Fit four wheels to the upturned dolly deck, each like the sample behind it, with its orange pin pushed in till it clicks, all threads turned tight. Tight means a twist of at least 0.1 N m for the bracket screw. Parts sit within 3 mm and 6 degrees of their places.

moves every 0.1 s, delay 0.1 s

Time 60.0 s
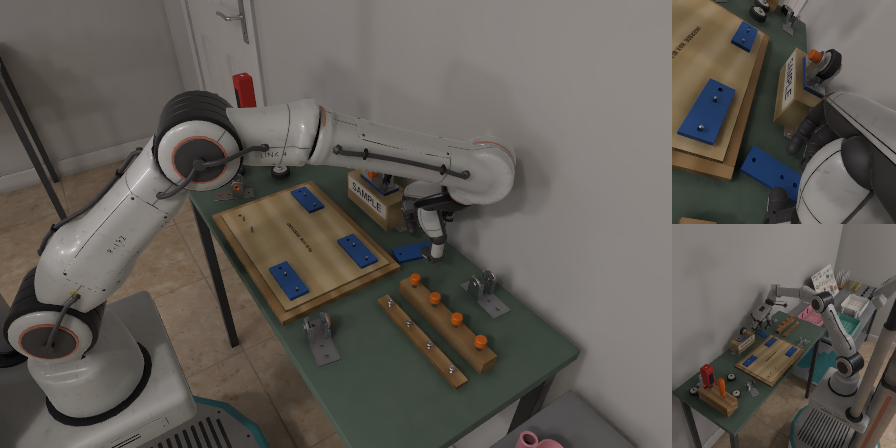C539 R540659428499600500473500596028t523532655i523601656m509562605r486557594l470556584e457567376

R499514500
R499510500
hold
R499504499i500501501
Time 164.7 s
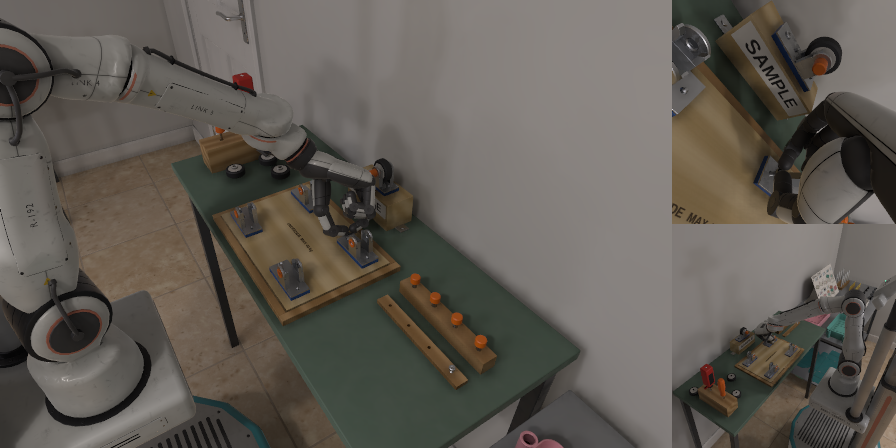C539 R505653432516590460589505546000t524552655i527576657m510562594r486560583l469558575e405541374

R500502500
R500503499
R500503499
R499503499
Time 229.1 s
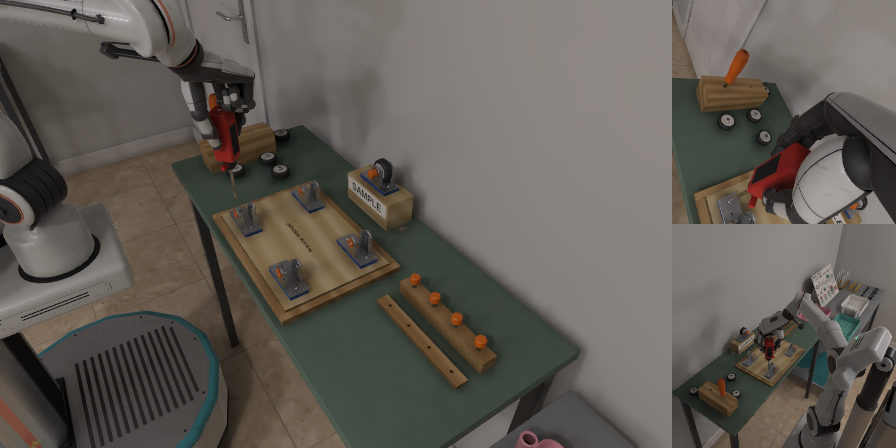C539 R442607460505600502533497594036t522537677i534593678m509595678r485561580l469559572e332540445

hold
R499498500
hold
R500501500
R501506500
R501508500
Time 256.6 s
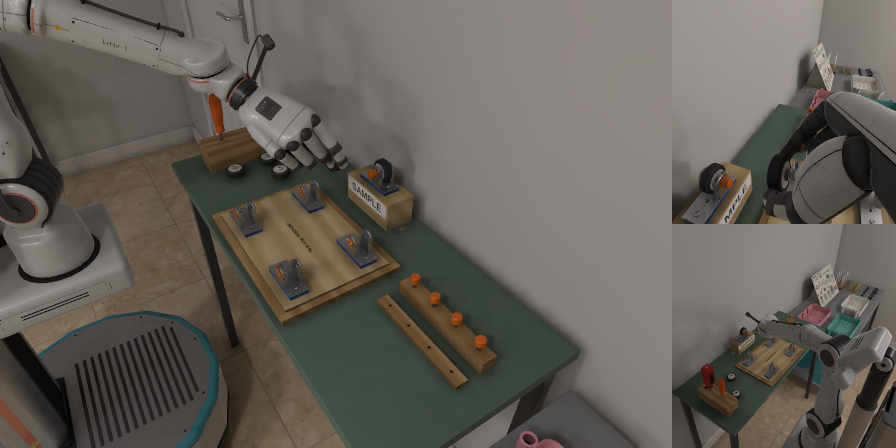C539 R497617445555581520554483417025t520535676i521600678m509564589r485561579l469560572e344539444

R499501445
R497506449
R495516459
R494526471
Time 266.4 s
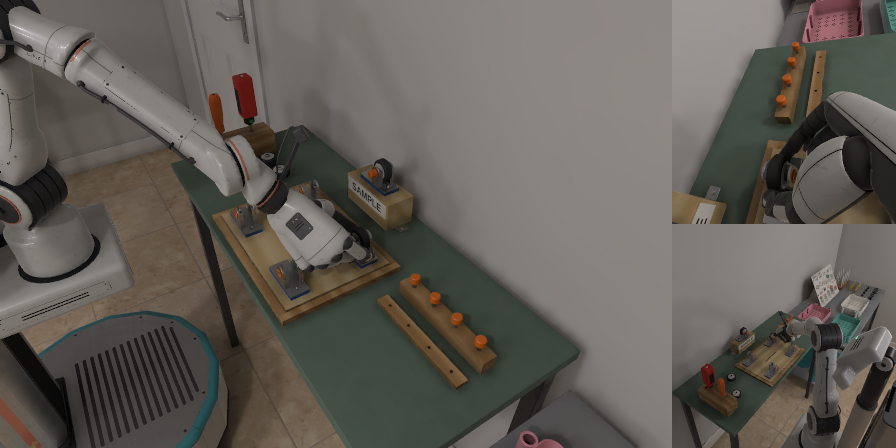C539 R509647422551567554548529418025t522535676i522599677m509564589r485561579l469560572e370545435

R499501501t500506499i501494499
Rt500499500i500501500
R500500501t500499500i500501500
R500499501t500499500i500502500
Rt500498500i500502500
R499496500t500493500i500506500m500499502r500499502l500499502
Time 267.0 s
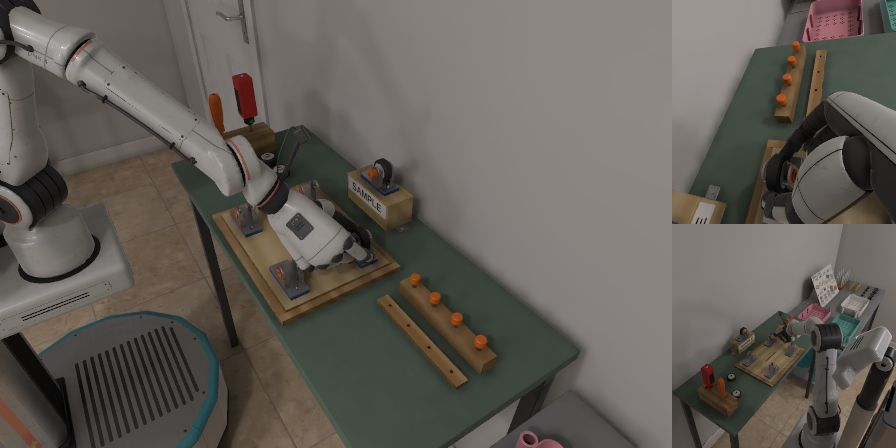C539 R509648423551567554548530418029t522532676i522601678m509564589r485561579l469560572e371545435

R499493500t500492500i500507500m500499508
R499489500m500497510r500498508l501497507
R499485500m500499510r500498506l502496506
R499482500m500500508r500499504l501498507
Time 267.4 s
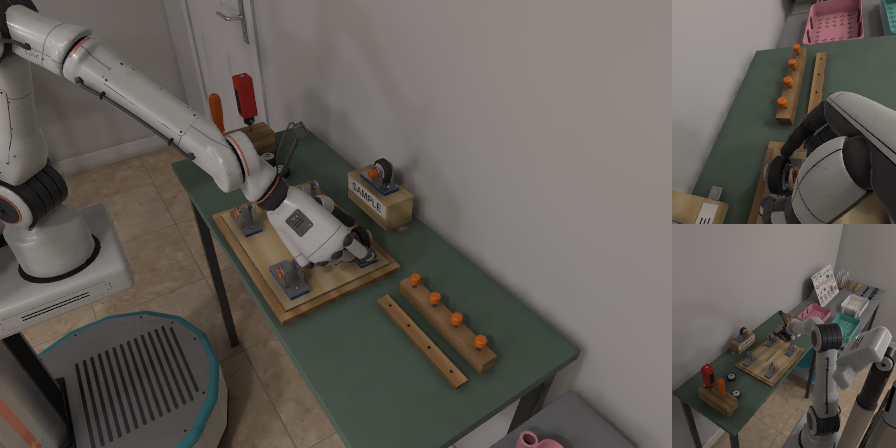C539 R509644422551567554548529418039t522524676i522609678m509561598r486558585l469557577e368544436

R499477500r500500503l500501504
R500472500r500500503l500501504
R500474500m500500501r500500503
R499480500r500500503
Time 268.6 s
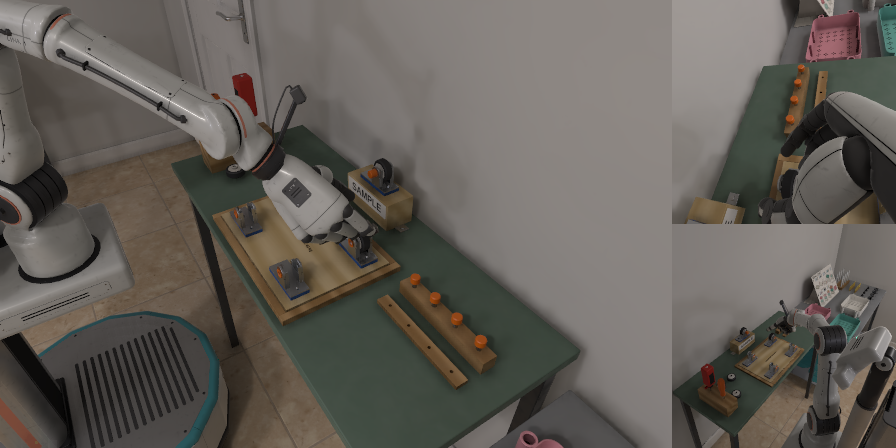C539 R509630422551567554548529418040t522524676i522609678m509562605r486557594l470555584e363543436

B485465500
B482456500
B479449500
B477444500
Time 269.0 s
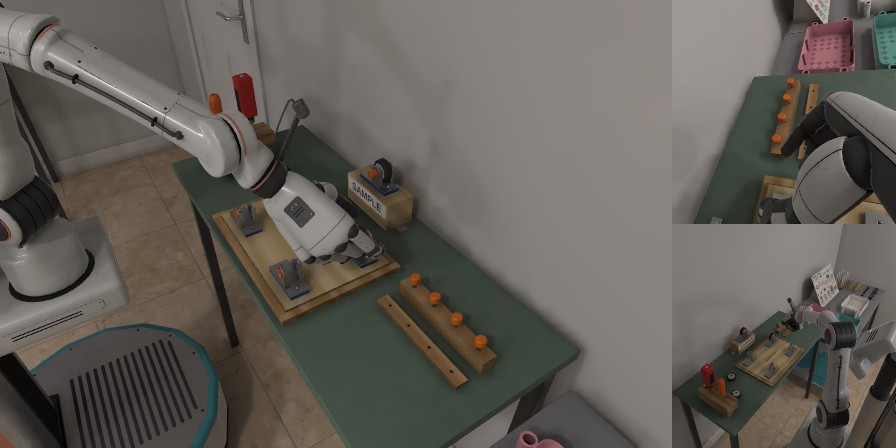C539 R512630403551567554548529417040t522524676i522609678m509562605r486557594l470555584e367543414

B476442500
B476441500
B477442500
B477443500
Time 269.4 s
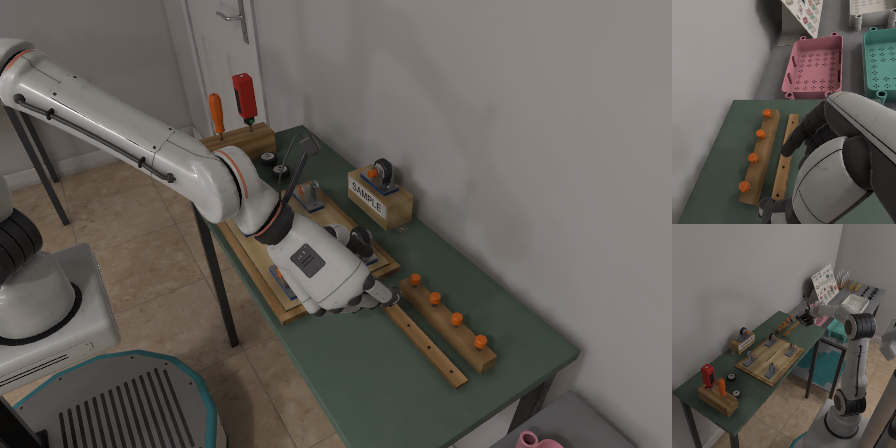C539 R516630379551567554548530418040t522524676i522609678m509562605r486557594l470555584e370543394

B478448500
B481455500
B485463500
B489472500
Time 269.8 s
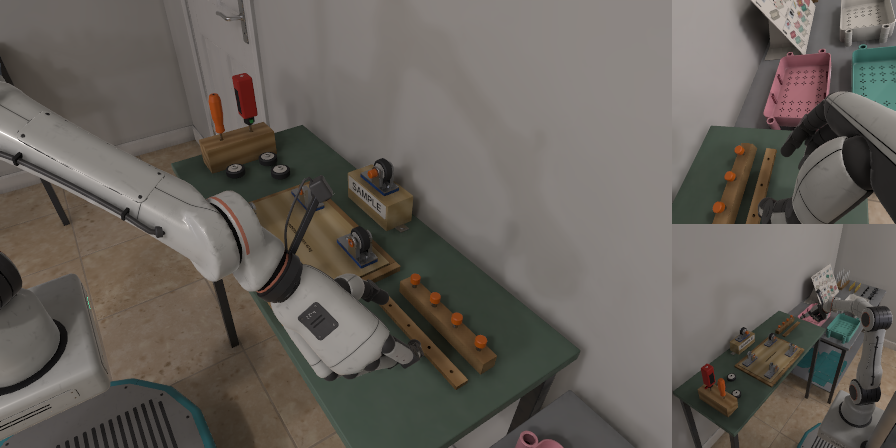C539 R520630354551567554549530418040t522524676i522609678m509562605r486557594l470555584e374543369

B493482500
B497493500
hold
hold
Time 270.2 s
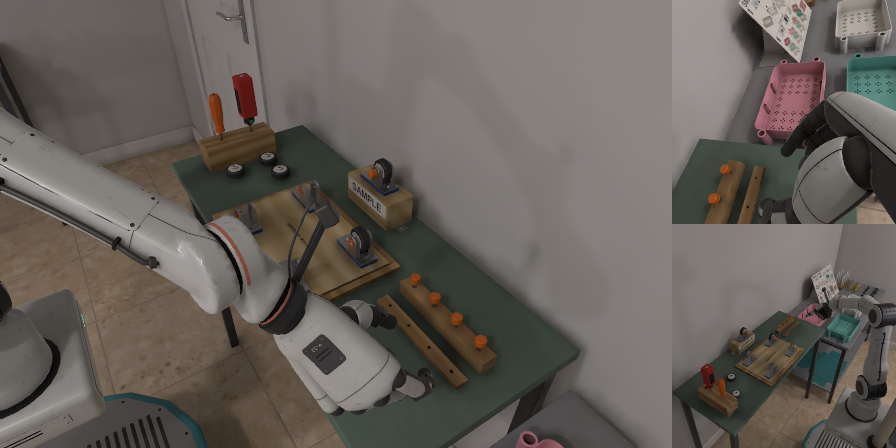C539 R521630344551567554549530418040t522524676i522609678m509562605r486557594l470555584e375543359

hold
hold
hold
hold
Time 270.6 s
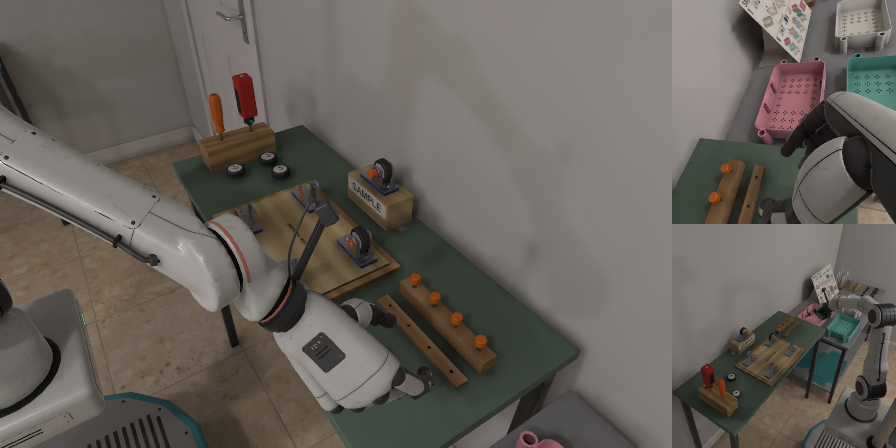C539 R521630345551567554548530418040t522524676i522609678m509562605r486557594l470555584e375543360

R498500508500501501500
R496500516500502503500
R494500525500502504500
R492501531500503505500
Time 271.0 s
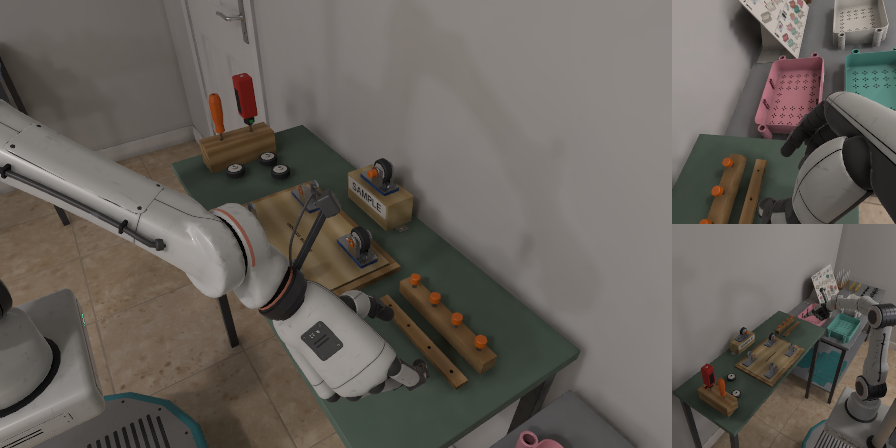C539 R520630350550568553546531417040t522524676i522609678m509562605r486557594l470555584e375542361

R490502540501504508500
R488502547501505510500
R486501551501506511500
R485501551501506512500
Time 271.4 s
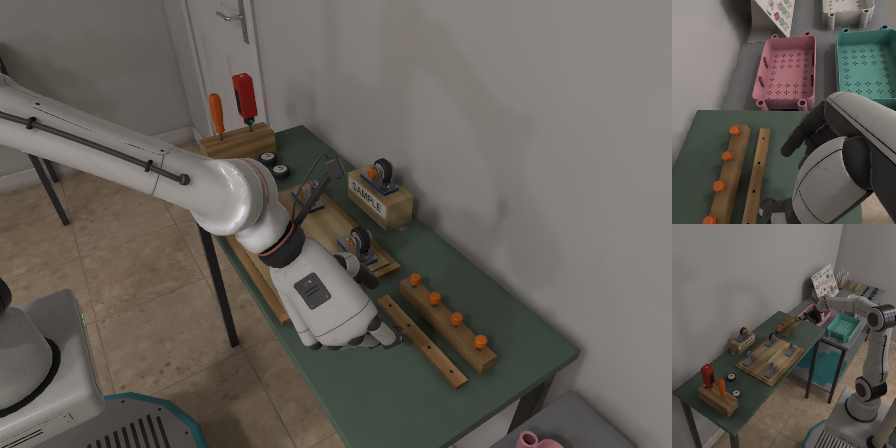C539 R514632368545574550536537414040t522524676i522609678m509562605r486557594l470555584e372542365

R484502552502506514500
R484502551502507514500
R484502550502507514500
R483502551503507515500
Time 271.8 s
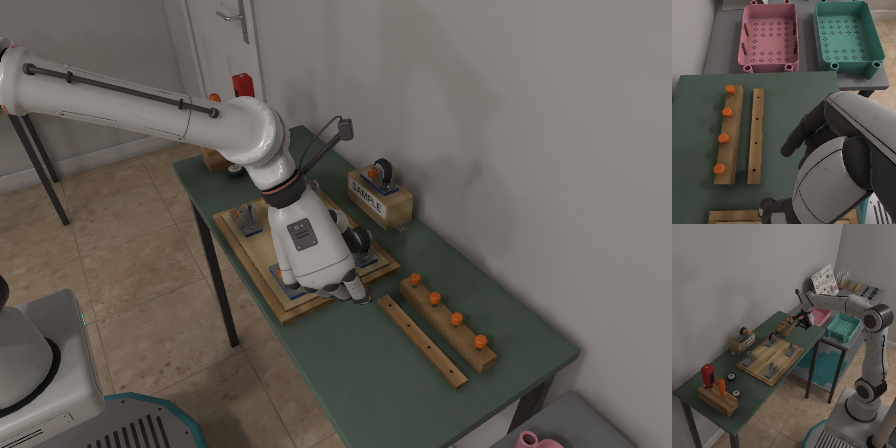C539 R506633389536581546518543411040t522524676i522609678m509562605r486557594l470555584e374542369

R482503550503507516500
R481502550503507516500
R481502549503507516500
R481503548503507516500
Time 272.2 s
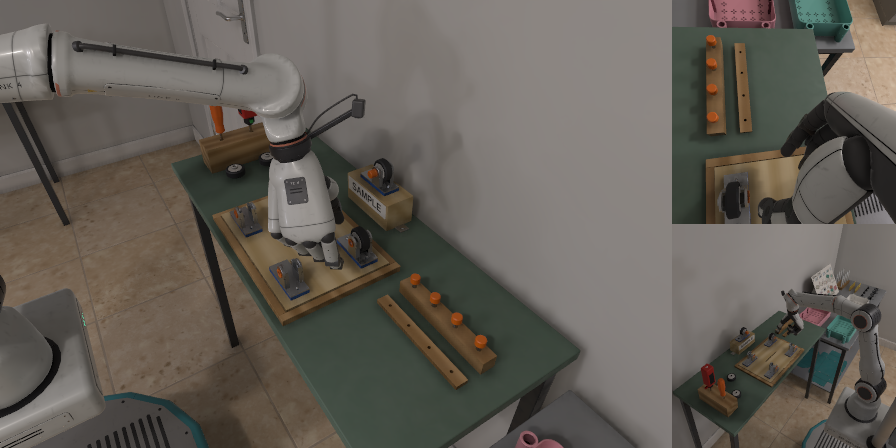C539 R497634411523587544496546411040t522524676i522609678m509562605r486557594l470555584e382545376

R480503548503507516500
R479503548503507517500
R479504547504508517500
R478504547504508516500
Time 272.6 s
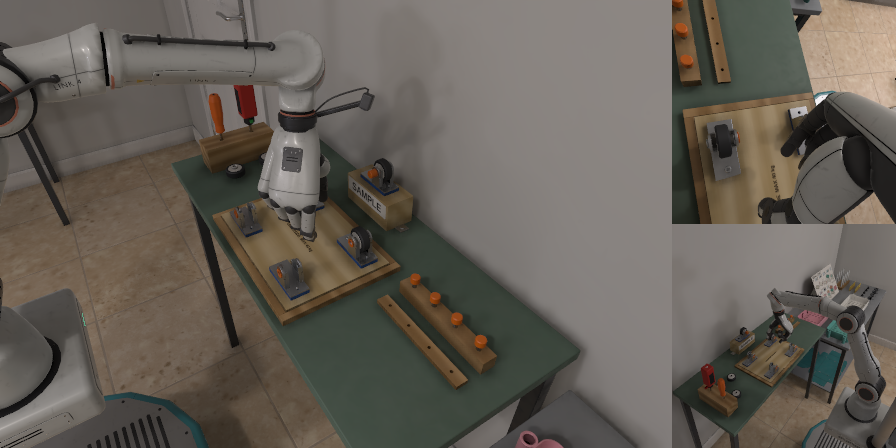C539 R487636431508590543474543414040t522524676i522609678m509562605r486557594l470555584e393552385

R477504546504507516500
R477504546504508517500
R477504545504508516500
R476505544504507516500
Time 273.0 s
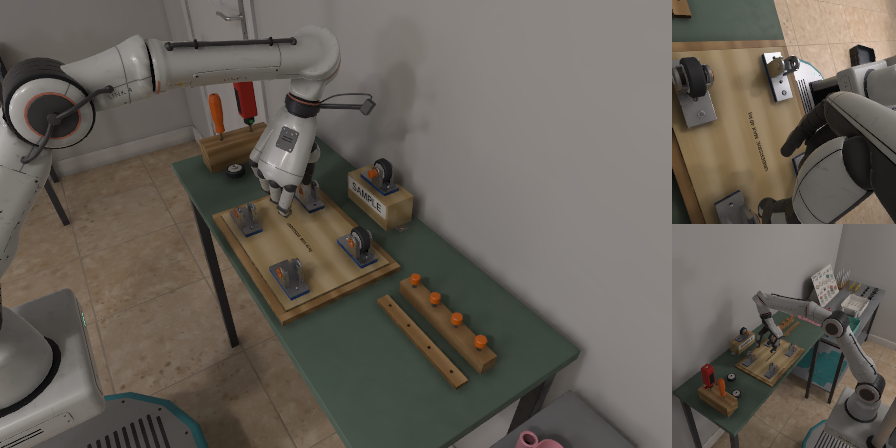C539 R476638451493589545453536420040t522524676i522609678m509562605r486557594l470555584e403561396

R474505545504508516500
R473506545504508516500
R473505543504507515500
R472506544504507514500
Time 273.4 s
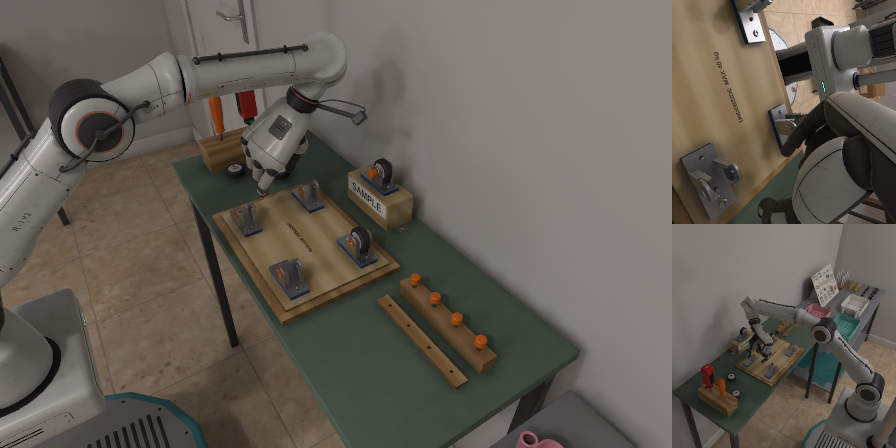C539 R463640470479585548436525427040t522524676i522609678m509562605r486557594l470555584e409572405

R471506543504507514500
R470506543504507514500
R470507542504507513500
R468507541504507512500
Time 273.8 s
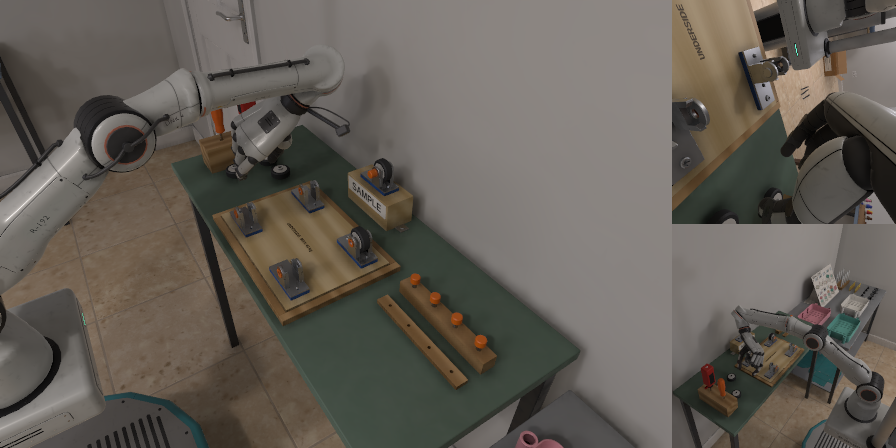C539 R449643489468579552425513435040t522524676i522609678m509562605r486557594l470555584e412582413

R469507538503506511500
R471507535503505510500
R478506527503504507500
R484503519503503505500
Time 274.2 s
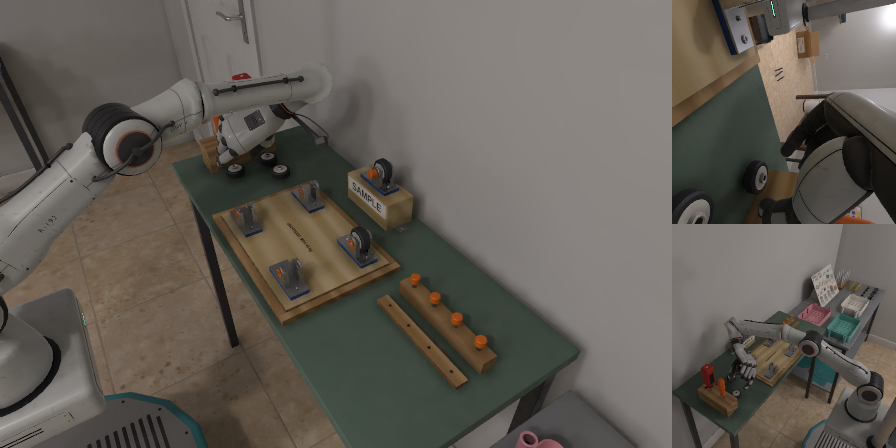C539 R435647505461573556419501442040t522524676i522609678m509562605r486557594l470555584e411588420

R492500510
hold
hold
hold
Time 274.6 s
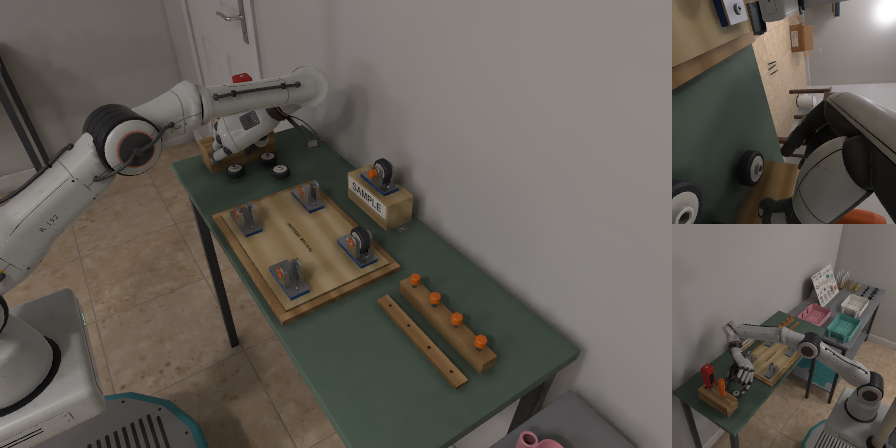C539 R432647509460571557418500443040t522524676i522609678m509562605r486557594l470555584e410589421

hold
hold
R499507498501500500500
R499516497
R499520497
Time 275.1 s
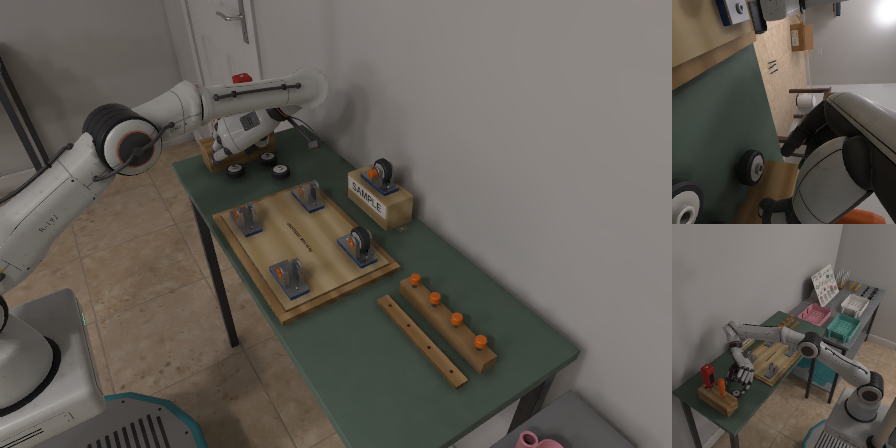C539 R432648509460571558418500443040t522524676i522609678m509562605r486557594l470555584e410589421

R499519498
R499514498
R500509498
R500504498
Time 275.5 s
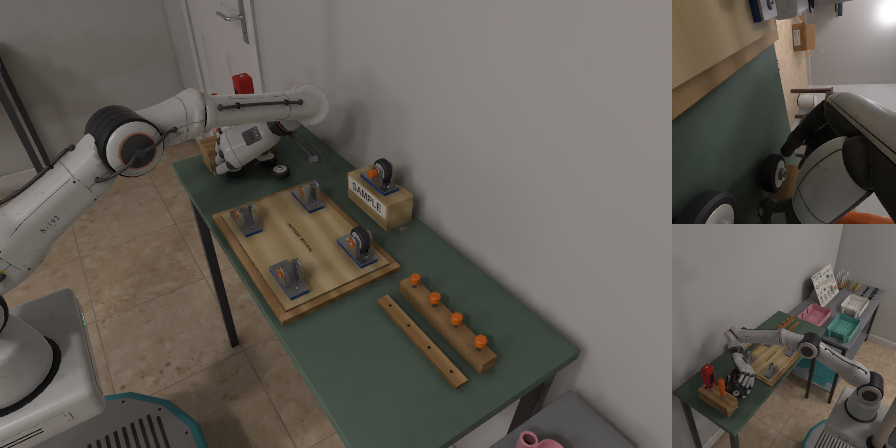C539 R432657508460570558418500443040t522524676i522609678m509562605r486557594l470555584e410590421

R500501499
hold
hold
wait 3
R499498498
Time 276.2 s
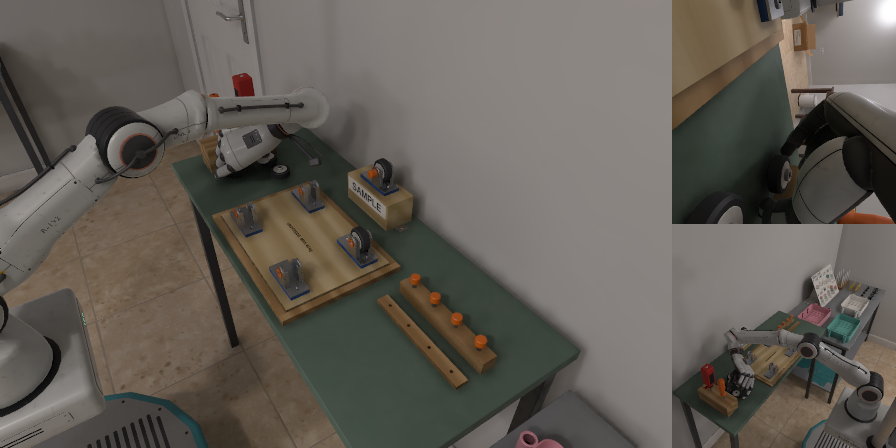C539 R432658508460571558418500443040t522524676i522609678m509562605r486557594l470555584e410591421

hold
hold
hold
Rt499506500i499496500
hold
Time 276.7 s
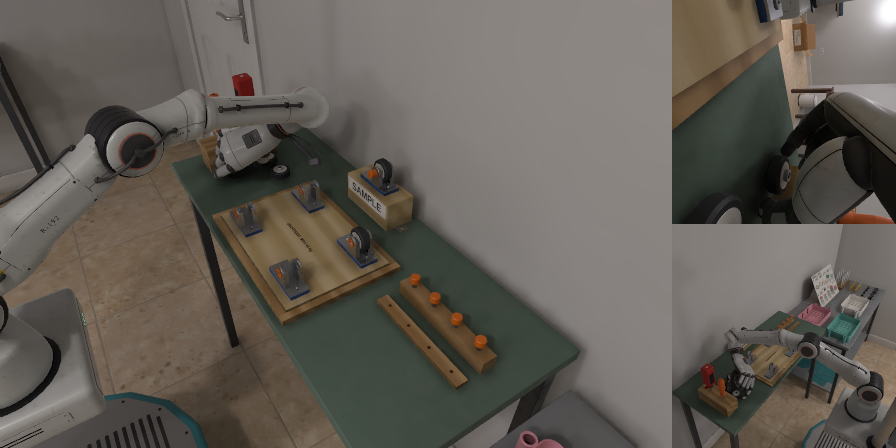C539 R432658508460571558418500443040t522524676i522609678m509562605r486557594l470555584e410590421

Rt500505500i500496500
Rt500504500i500496500
Rt500504500i500496500
Rt500504500i500496500
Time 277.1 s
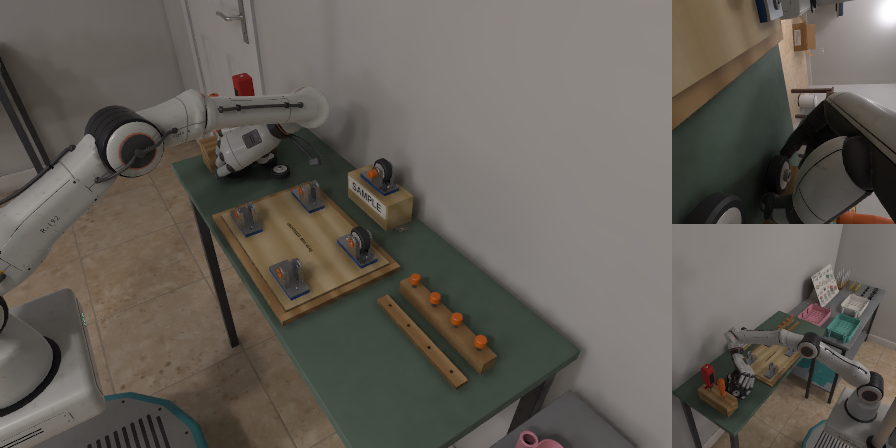C539 R432658508460571558418500443030t521531677i521604678m509562605r486557594l470555584e410590421

Rt500504500i500496500
Rt500499500i500500501
Rt501507499i501492499m500500499r500500498l501500499
Rt502517496i502483496m500500496r500500496l501500496
Rt502525494i503476494m500500495r500500496
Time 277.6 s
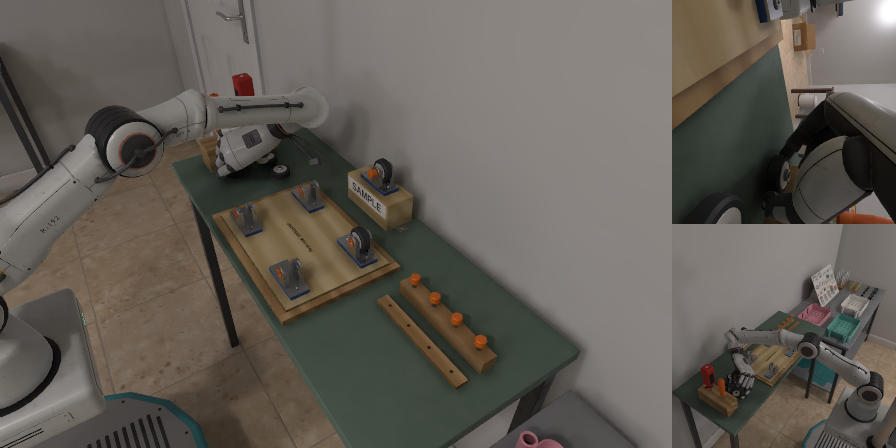C539 R432658508460571558418500443027t521533677i522601678m509561605r486557593l470555584e410590421

Rm500500495r500500496l501501496
R500497499t502525494i503476494m500500495r500500496l501501496
R500494499m500500496r500501496
R499489499m500500496r500501496l500501497
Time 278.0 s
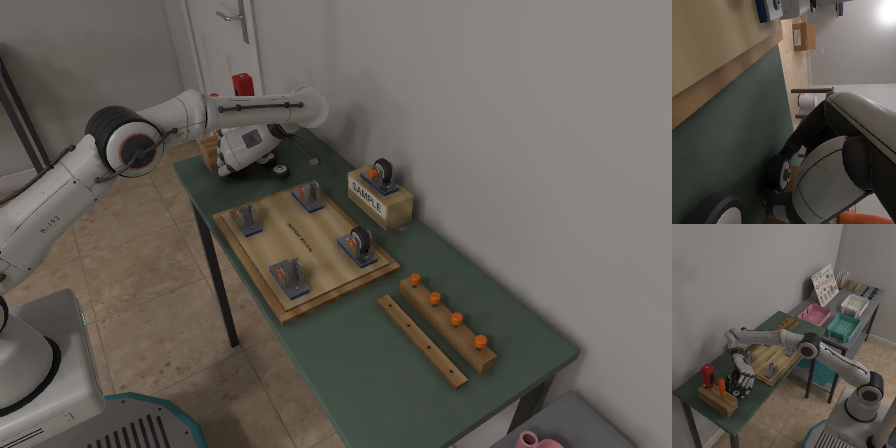C539 R432658508460571558418500443024t521535676i522600678m509562598r486557588l470556579e410590421

R499485499m500500496r500501496l500501497
R499483499m500500496r500501496l500501497
R500484499m500501496r500501497l500501497
R500488499
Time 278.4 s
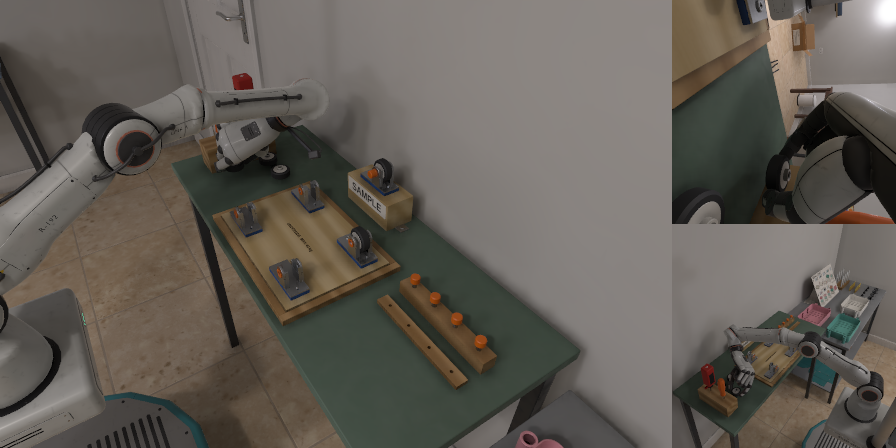C539 R432652508460571559418500443024t521535676i522600678m509562593r486558583l470558575e410589421

Rm500502498r499502498l500501498
hold
hold
Rm500500499r500502499
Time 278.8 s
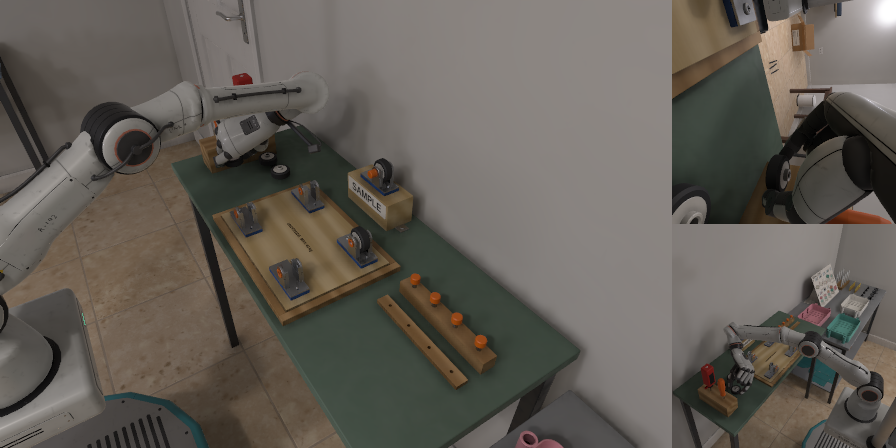C539 R432650508460571558418500443025t521535676i522600678m509564590r486559580l469559572e409588421

R499498497
R498497491499497497500
R497494485498494494500
R496491478497490490500
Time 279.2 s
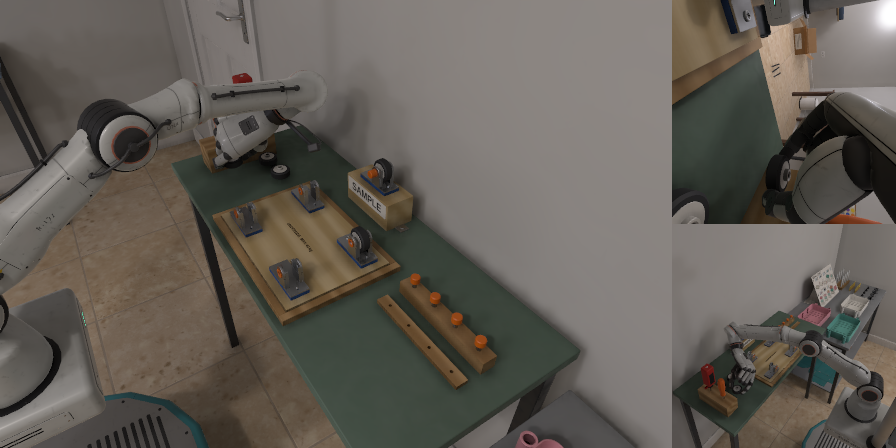C539 R432649506460572557419502441025t521535676i522600678m509564589r486561579l469559572e409587420

R496490472495486485500
R497489470493484483500
R498489470492483482500
R501490471492482481500
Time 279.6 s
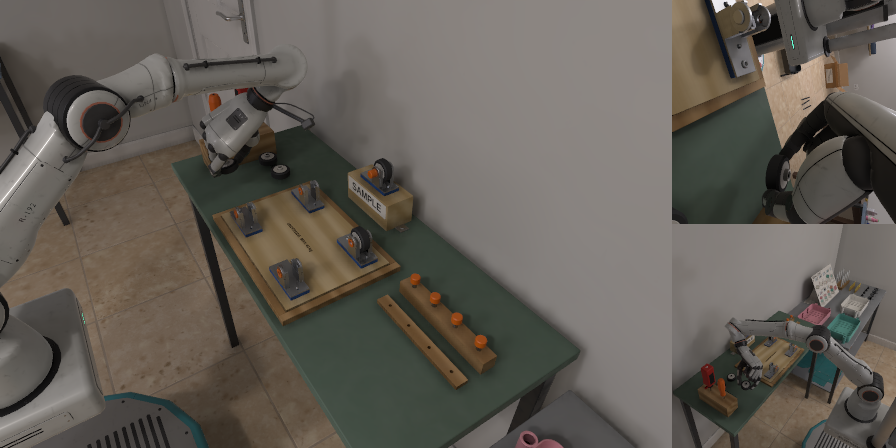C539 R431646494468583545435515426025t521535676i522600678m509564589r486561579l469559572e402575417

R503489473492481480500
R507489476491482480500
R509489478491482481500
R511490480492482481500
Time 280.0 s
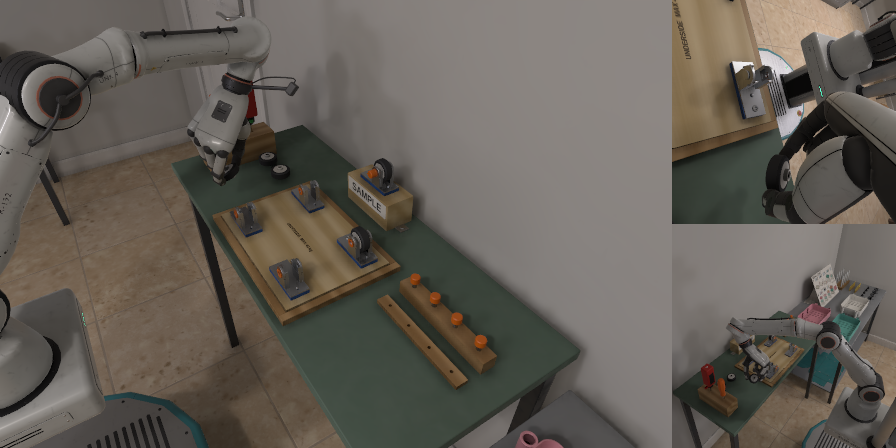C539 R435642482484594530463522410025t521535676i522600678m509564589r486561579l469559572e391564414

R513490481492482480500
R515489483492482480500
R517488485492482480500
R518488487492483480500
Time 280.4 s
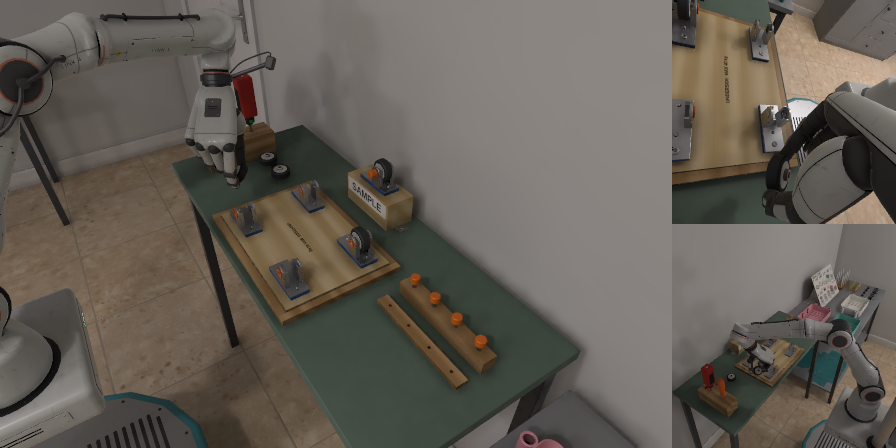C539 R443638474506598519495519402025t521535676i522600678m509564589r486561579l469559572e381556409

R519489488492483480500
R521488488492482480500
R522488488493482480500
R524489489493483480500
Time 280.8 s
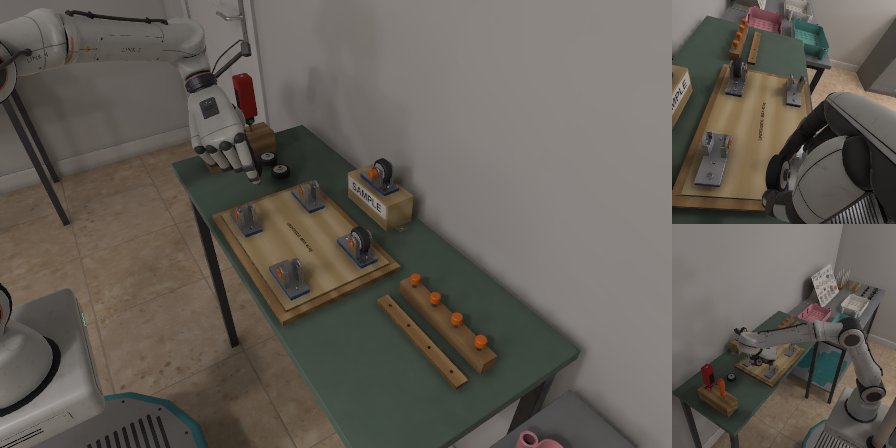C539 R453634470530594514526506404025t521535676i522600678m509564589r486561579l469559572e373551404

R525491490493483480500
R525497491494485483500
R522503492495488486500
R514510495497491489500
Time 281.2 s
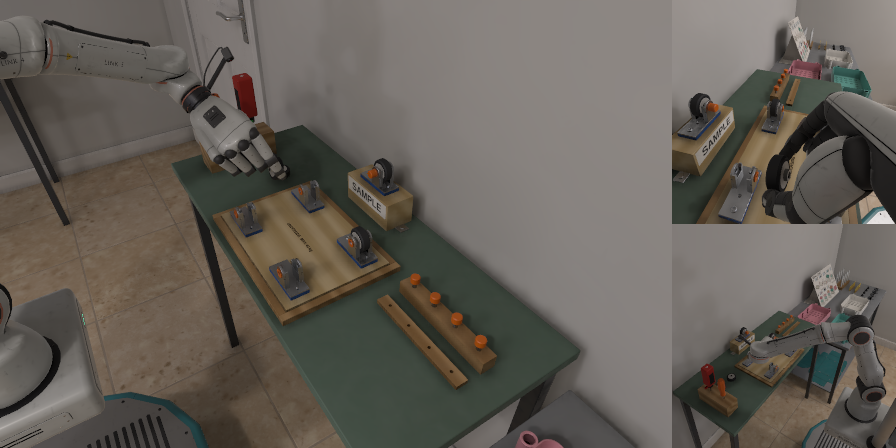C539 R465631466550585516547489413025t521535676i522600678m509564589r486561579l469559572e369547397

R506513497498494493500
R502508498499497496500
hold
R499500499
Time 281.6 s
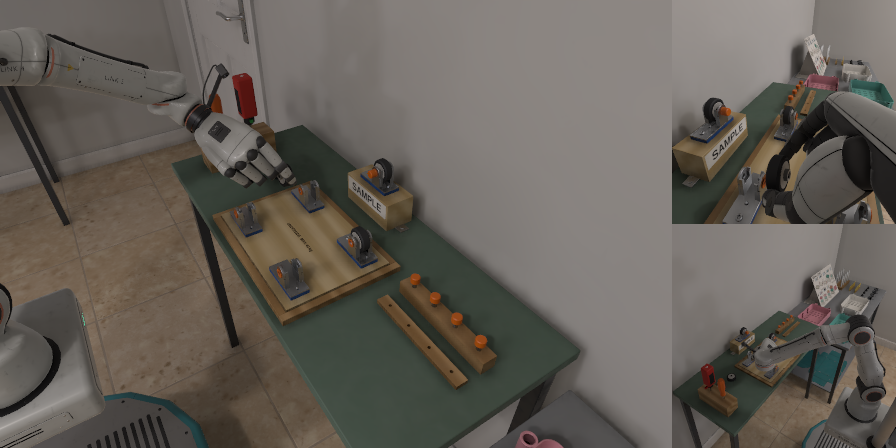C539 R468635466557580518553482417025t521535676i522600678m509564589r486561579l469559572e369547397

hold
R500499499
hold
hold
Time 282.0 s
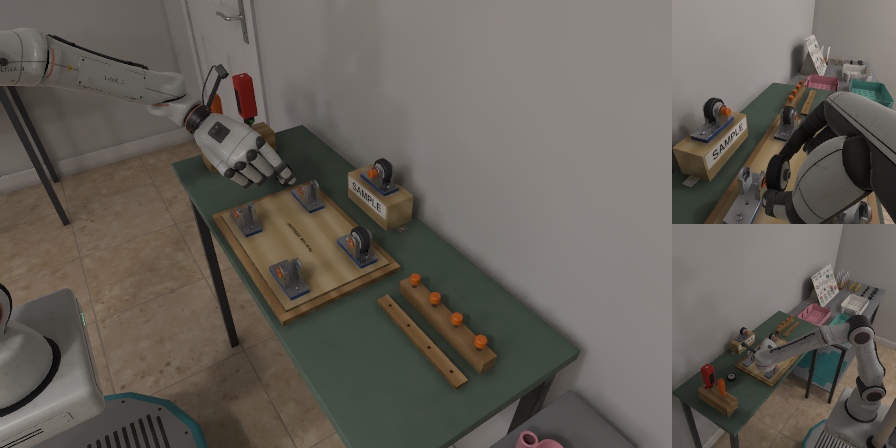C539 R468635466557580518553482417025t521535676i522600678m509564589r486561579l469559572e369547397

R501499498
hold
hold
hold
R505499501
